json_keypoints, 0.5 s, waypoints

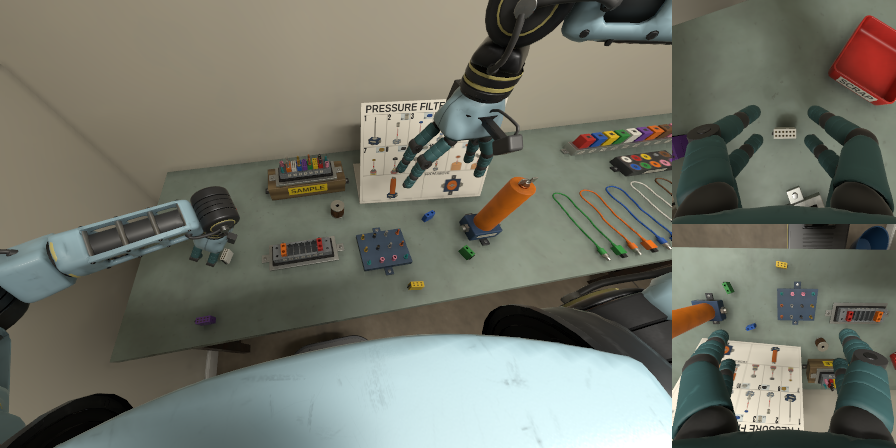R 372 -251 329, 0 0 -100, 0 100 0, 112, tips 19 -66 131, 19 66 131, -19 66 131, -19 -66 131. L 437 257 81, 18 44 -88, 93 -37 0, 48, tips 19 32 131, 19 -32 131, -19 -32 131, -19 32 131. Base. Head -11 58. Camera 121 -13 616, 52 -10 -85, -19 -98 0
{"right": {"points": [372.5, -250.5, 449.5, 372.2, -316.5, 329.6, 372.2, -184.8, 329.4], "thumb": [18.6, -65.8, 131.2], "index": [18.6, 65.7, 131.2], "middle": [-18.6, 65.7, 131.2], "ring": [-18.6, -65.7, 131.2]}, "left": {"points": [416.4, 204.2, 186.8, 469.1, 244.3, 81.1, 405.7, 269.6, 81.1], "thumb": [18.6, 32.3, 131.1], "index": [18.6, -32.2, 130.9], "middle": [-18.6, -32.2, 131.2], "ring": [-18.6, 32.0, 131.2]}, "base": [0.0, 0.0, 0.000], "head": [-0.190, 1.016]}

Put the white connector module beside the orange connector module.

{"right": {"points": [372.3, -250.5, 449.4, 372.1, -316.5, 329.5, 372.1, -184.8, 329.4]}, "left": {"points": [418.5, 206.5, 149.5, 470.5, 248.3, 44.0, 406.6, 272.5, 44.3], "middle": [-18.6, -32.6, 130.9], "ring": [-18.6, 32.4, 131.0]}, "base": [-0.2, -0.2, 0.000]}
